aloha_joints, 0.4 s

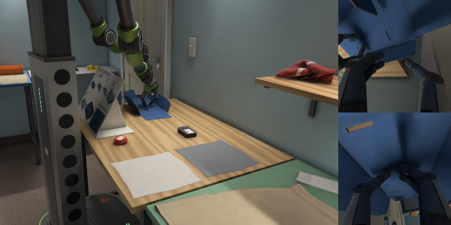R joints -46 27 36 -41 -40 -77, 498 185 22, 4 37 -93, -92 37 11, 17, tips 0 -17 145, 12 17 146, -12 17 146. L joints 18 26 54 3 -57 -150, 609 335 96, -9 -42 -90, 69 63 -36, 44, tips 0 31 145, 12 -30 147, -12 -30 147. Torso joints 782. Base. Camera -481 -1243 537, 60 74 -32, 78 -62 3
[0.318, 0.447, 0.941, 0.052, -0.996, -2.610, 0.35, 0.000, 0.031, 0.145, 0.012, -0.030, 0.147, -0.012, -0.030, 0.147, -0.796, 0.466, 0.633, -0.713, -0.690, -1.345, 0.14, 0.000, -0.017, 0.145, 0.012, 0.017, 0.146, -0.012, 0.017, 0.146, 0.782, 0.000, 0.000, 0.000]

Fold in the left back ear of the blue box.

[0.307, 0.509, 0.724, 0.095, -0.818, -2.682, 0.35, 0.000, 0.031, 0.145, 0.012, -0.031, 0.147, -0.012, -0.030, 0.147, -0.794, 0.486, 0.565, -0.725, -0.662, -1.321, 0.24, 0.000, -0.027, 0.148, 0.012, 0.022, 0.148, -0.012, 0.017, 0.146, 0.781, 0.000, 0.000, 0.000]
